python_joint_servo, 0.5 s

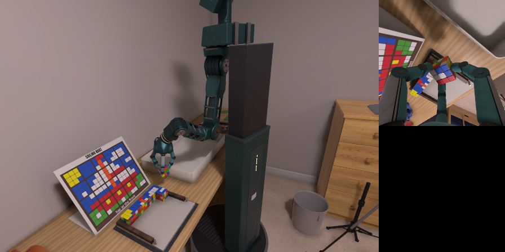R joints -99 7 115 -43 -98 -119, 111 374 914, 6 14 -99, -91 -40 -11, 45, tips 0 -31 151, 26 15 152, -26 15 152. Torso joints 723. Base. Camera -584 768 1443, 71 -60 -38, -66 -75 -7
arm.servo_j([-1.722, 0.124, 2.015, -0.756, -1.713, -2.080])
arm.gripper.move(0.045)
arm.move_thumb(0.000, -0.031, 0.151)
arm.move_index(0.026, 0.015, 0.152)
arm.move_middle(-0.026, 0.015, 0.152)
torso.move(0.723)
base.move(0.000, 0.000, 0.000)

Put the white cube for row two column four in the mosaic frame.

arm.servo_j([-1.858, 0.289, 1.701, -0.640, -1.442, -2.150])
arm.gripper.move(0.030)
arm.move_thumb(0.000, -0.019, 0.147)
arm.move_index(0.013, 0.006, 0.147)
arm.move_middle(-0.012, 0.003, 0.145)
